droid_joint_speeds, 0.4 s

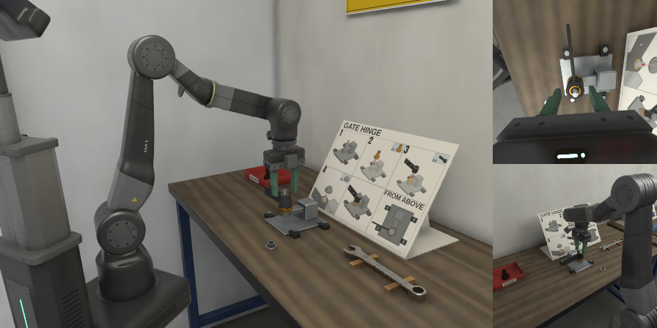R joints 36 24 84 1 72 88, 394 -318 113, 1 2 -100, 83 -56 0, 54. Torso joints 355. Base. Camera -560 -762 507, 82 49 -29, 50 -87 -5

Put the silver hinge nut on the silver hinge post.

[0.14, -0.17, 0.03, 0.00, 0.17, -1.17, 0.68, 0.000, 0.000, 0.000, 0.000]
